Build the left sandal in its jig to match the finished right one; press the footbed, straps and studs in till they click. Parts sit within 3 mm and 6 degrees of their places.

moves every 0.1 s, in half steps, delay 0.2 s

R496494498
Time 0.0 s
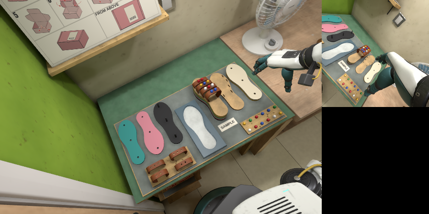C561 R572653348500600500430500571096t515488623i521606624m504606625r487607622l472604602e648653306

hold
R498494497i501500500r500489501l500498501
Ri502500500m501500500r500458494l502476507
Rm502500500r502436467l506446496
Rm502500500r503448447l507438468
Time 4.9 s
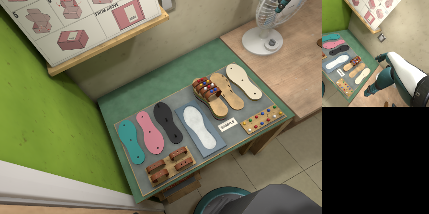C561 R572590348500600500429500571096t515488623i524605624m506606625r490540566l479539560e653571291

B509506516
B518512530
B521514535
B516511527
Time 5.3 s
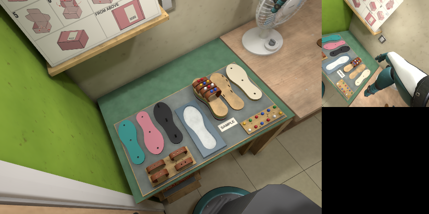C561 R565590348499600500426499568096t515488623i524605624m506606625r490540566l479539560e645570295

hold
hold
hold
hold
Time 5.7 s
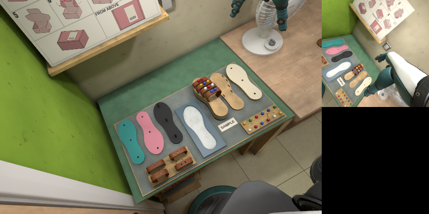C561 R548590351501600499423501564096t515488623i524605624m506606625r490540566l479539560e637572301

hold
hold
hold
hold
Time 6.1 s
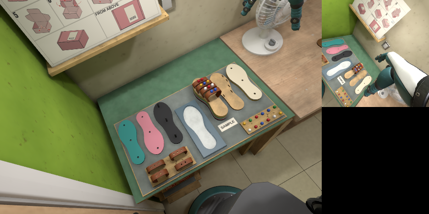C561 R552590350500600500423500564096t515488623i524605624m506606625r490540566l479539560e637570300

hold
hold
hold
hold
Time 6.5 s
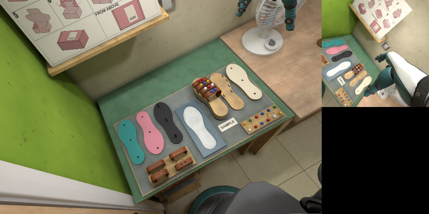C561 R551590350500600500423500564096t515488623i524605624m506606625r490540566l479539560e637571301

hold
R492498503500498500500
R493500507502496499500
R494502513503494501500
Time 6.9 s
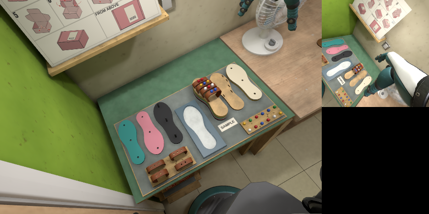C561 R551590350500600500423500564096t515488623i524605624m506606625r490540566l479539560e637571301

R494504516503494501500
R493506519501492502500
R493508522503490501500
R491510526503488501500
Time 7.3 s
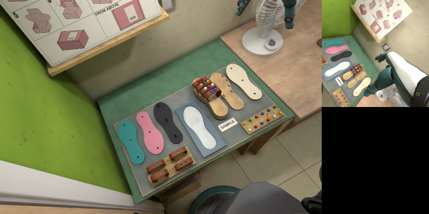C561 R551591353499600501420499560096t515488623i524605624m506606625r490540566l479539560e636576305

R488514529506488501500
R488518532506488501500
R484522534506486501500
R484524537506486501500
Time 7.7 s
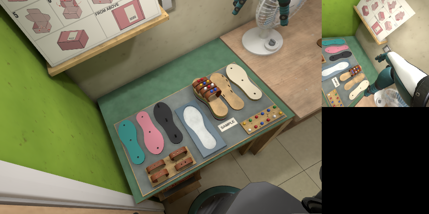C561 R550595359498600504416496553096t515488623i524605624m506606625r490540566l479539560e635586313

R479528538504486502500
R477532537504484502500e469568544
R474540541504484499500e466572542
R471544539506484501500e455576544
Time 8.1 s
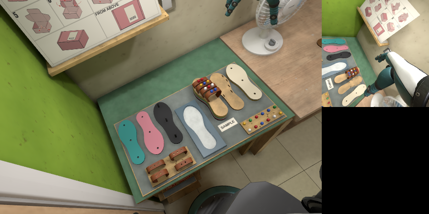C561 R547601367496600506411493544096t515488623i524605624m506606625r490540566l479539560e630598322

R465548538506482501500e452580539
R463554534503482501500e447580535
R459558532503482501500e441580530
R453562527503482501500e436578526
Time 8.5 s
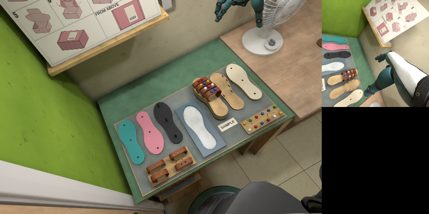C561 R541612375494599508406492533096t515488623i524605624m506606625r490540566l479539560e620614330

R449566522502482499500e431580519
R446568517502482499500
R440570511502482499500
R437574503501480497500
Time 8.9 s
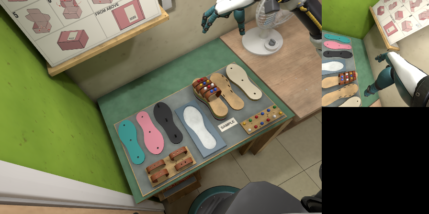C561 R531626380493599508402491520096t515488623i524605624m506606625r490540566l479539560e606630335

R433572494501480497500
R432572488501480497500
R430570482501480497500
R427568474498478497500
